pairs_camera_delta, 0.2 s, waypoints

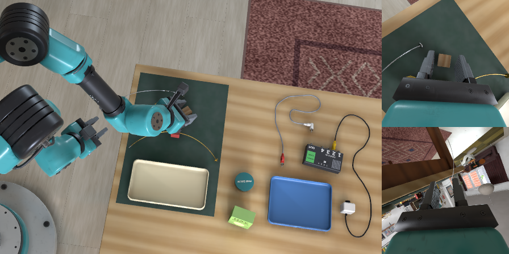R -274 1 1472, 45 -42 79, -63 -78 -5, 30. L -17 -44 1508, 55 -14 82, 59 76 -27, 45. Camera 2142, 6 -37 -93

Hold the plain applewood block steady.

L: position x=+0 y=+0 z=+0 rotation rx=+0.0 ry=+0.1 rz=+0.0 grip=-40
